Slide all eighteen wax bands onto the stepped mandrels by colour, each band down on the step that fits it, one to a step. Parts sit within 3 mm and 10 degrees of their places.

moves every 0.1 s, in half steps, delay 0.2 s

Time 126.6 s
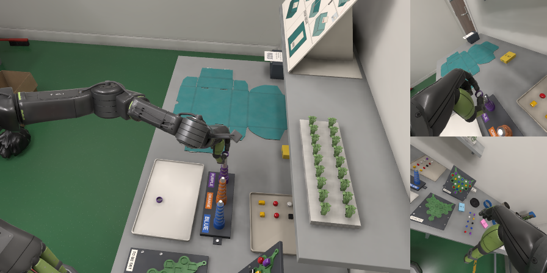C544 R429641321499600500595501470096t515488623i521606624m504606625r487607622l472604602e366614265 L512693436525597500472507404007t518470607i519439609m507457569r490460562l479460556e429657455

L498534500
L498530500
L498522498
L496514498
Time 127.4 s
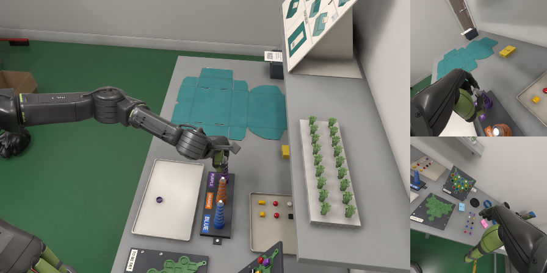C544 R429641321499600500595501470096t515488623i521606624m504606625r487607622l472604602e366614265 L512703436525597500472507404007t518469607i518439609m507457569r490460562l479460556e429661455

hold
Li501504498
L496498498t500499500i500501500
L492498500t500501500i500499500
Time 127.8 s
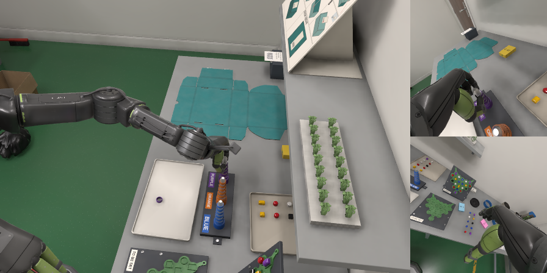C544 R429641321499600500595501470096t515488623i521606624m504606625r487607622l472604602e366614265 L512703436525597500472507404007t518470607i518439608m507457568r490459561l479460555e429661455

L480498502t500504501i500497500
L466500502t499506500i499495499
L442508494t499506501i499491499m500500503r500500502l500500502e484506536
L422516484t499504499i499493499m500500504r500501503l500501503e480510540
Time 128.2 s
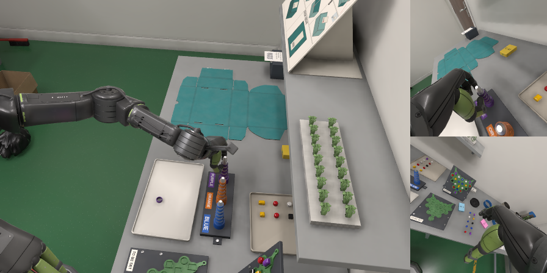C544 R429641320499600500595501470096t515488623i521606624m504606625r487607622l472604602e366614265 L510703436525597499472507404010t518472607i518437608m507457568r490459561l479460555e428662457

L412524472500500502500i500496500m500500505e480516532
L410528464500500504500r500501503l501501503
L412530460r500500502l500500502
L412532458498500504500i500501500m500500501r500500502l500500501
